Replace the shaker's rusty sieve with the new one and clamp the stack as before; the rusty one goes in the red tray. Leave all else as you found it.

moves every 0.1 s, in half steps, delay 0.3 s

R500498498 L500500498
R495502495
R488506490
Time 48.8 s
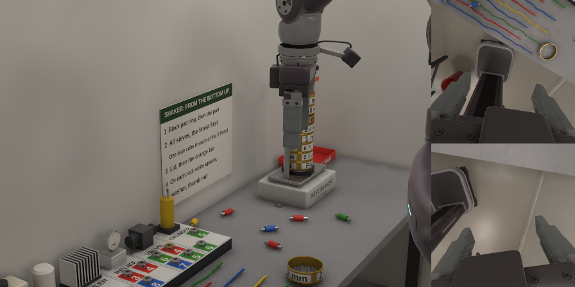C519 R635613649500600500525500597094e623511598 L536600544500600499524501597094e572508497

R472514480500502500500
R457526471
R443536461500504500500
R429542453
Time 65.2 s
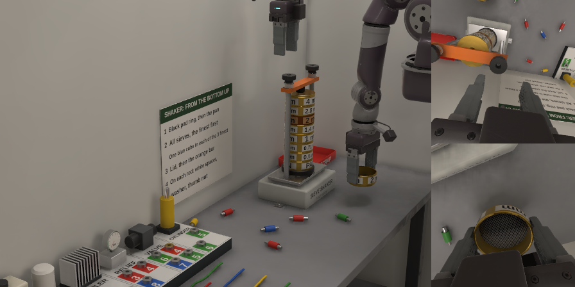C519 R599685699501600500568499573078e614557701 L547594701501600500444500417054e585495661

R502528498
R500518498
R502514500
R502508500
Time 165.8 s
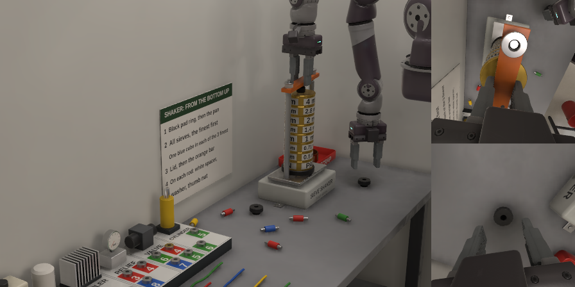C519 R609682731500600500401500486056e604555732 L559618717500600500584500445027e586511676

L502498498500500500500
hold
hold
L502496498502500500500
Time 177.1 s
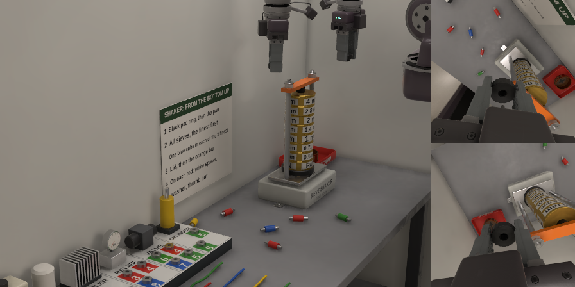C519 R586603732500600500436500423034e629495718 L543603697499600499499501600034e583501662

R465530498500492502500 L509524503
R486530500 L504516499
R498522500 L502512500
R502516500
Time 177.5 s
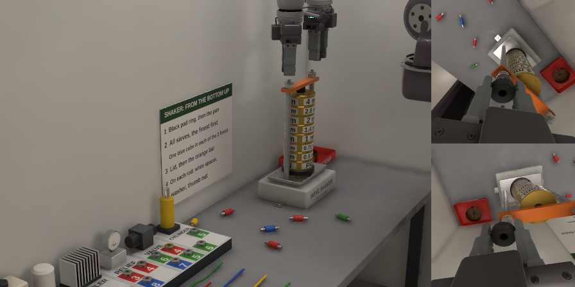C519 R569606732501600500447500415034e619502719 L549610702500600499498501600034e584504665

R504512499 L502502498
R502506500
hold
hold
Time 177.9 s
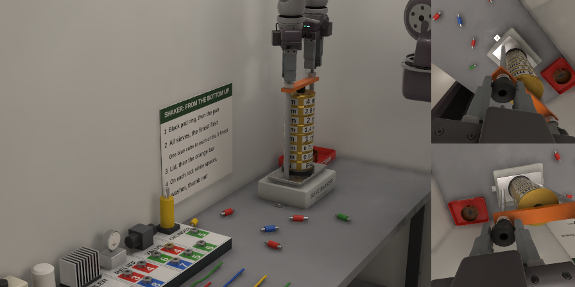C519 R569610732500600500447500415034e616504720 L549611703500600500499500600034e583505666

R502500500500546500500 L502500500500546500500
R502500500500592500500 L502500500500594500500
R502502500500612500500 L502500498500614502500
R502502502500614500500 L502500498498614502500
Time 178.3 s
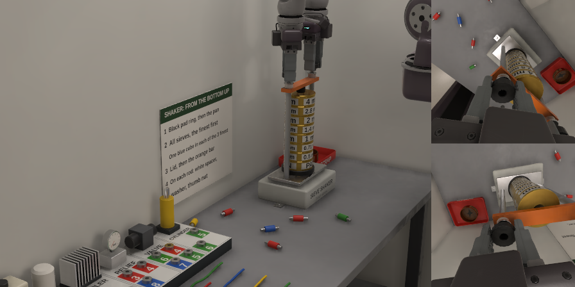C519 R569611732500600500430500429034e616504720 L549611703500600500521500598034e583505666

R502502502500614500500 L502502498498614502500
R502502502500614500500 L502502498498614502500
R504502501500614500500 L502502498498614502500
R505502503500614500500 L500502498498614502500
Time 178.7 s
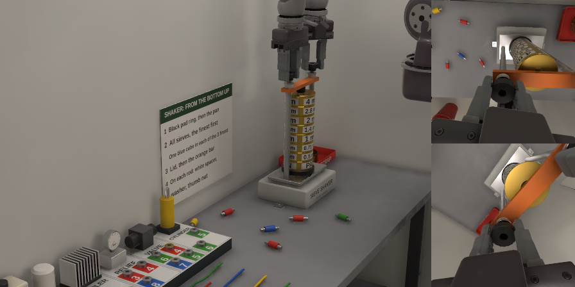C519 R568611732500600500400500504034e616504720 L549611703500600500587499550034e583505666

R505502503500614500500 L500502498498614502500
R507502503500614500500 L500502498499614504500
R506502501500614500500 L500502498499614504500
R506502501500614500500 L500502498501614504500
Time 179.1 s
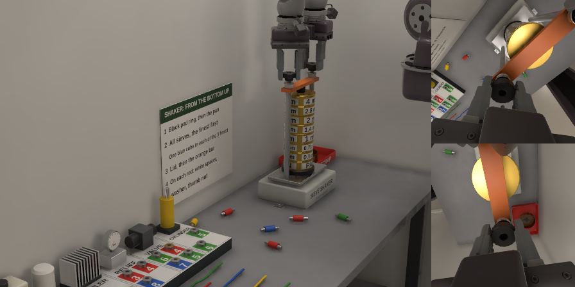C519 R568611732500600500436500577034e616504720 L550612703501600500595499470034e583505666

R506502501500614500500 L500502498501614504500
R506502501500614500500 L500502498501614504500
R506502499500614500500 L500504498500614502500
R506502499500616500500 L500504498500616502500
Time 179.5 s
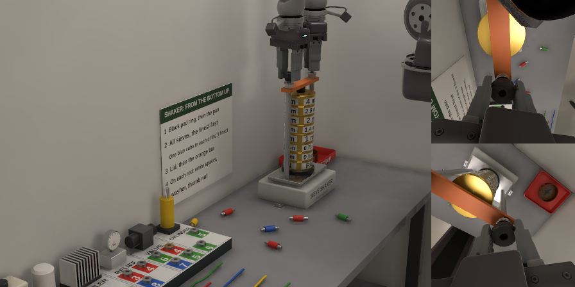C519 R568611733499600500514500599034e616504720 L550612703501600499541499409034e583505666

R506502499500614498500 L500504500500614502500
R506502499498606498500 L500502500500606502500
R506498497498568500500 L500498500502568502500
R504494497500526500500 L500494500502526502500
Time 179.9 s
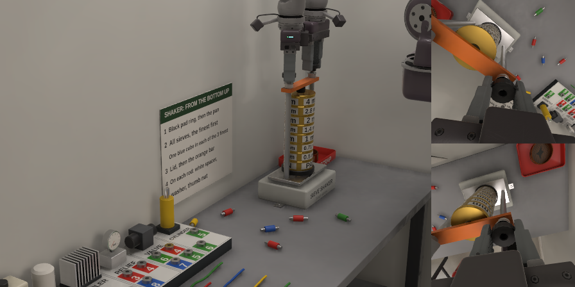C519 R568611733500600501577500564034e616504720 L550612702500600499470499405034e583505666

R504492497
hold
hold
R504494497 L500496500
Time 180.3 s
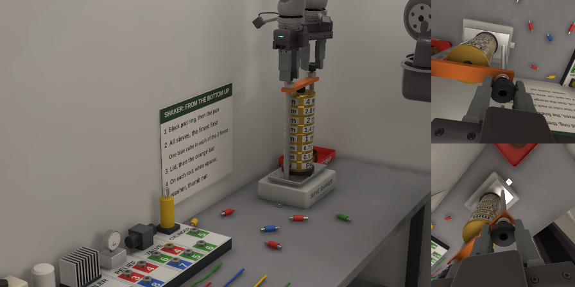C519 R568611733500600500593500538034e616504720 L550612702500600499443500418034e583505666

R504498497500492500513 L500498500500492502513
R504498497500454500500 L500498500500454500500
R502498498500412500500 L500498500502412500500
R502500500500390500500 L500500500502390500500
R502500500500386500500 L500500500500386500500
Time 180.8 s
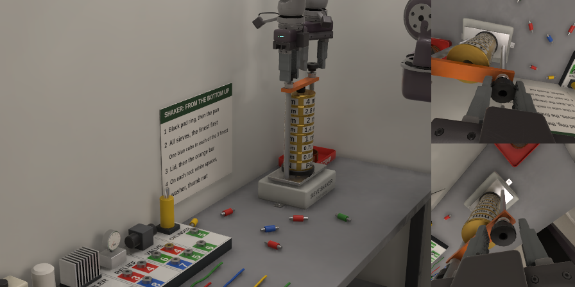C519 R568611733500600500587500550047e617504720 L550611702500600499454499411047e583505666

R502498498500386500500 L502498498500386500500
R502498498502386500500 L504496497500386500500
R504498497502386500500 L504498497500386500500
R502498498500386500500 L502498500500386500500
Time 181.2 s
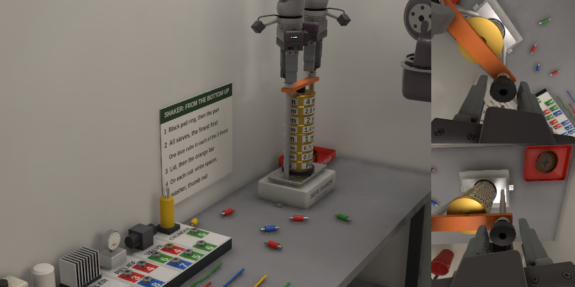C519 R568611733500600500513500599047e617504720 L549612702500600500543500410047e583505666

R502498500500386500500 L502498500500386500500
R502498500502386500500 L502498500500386500500
R502498500502386500500 L502498500502386500500
R502498498500386500500 L502498498502386500500
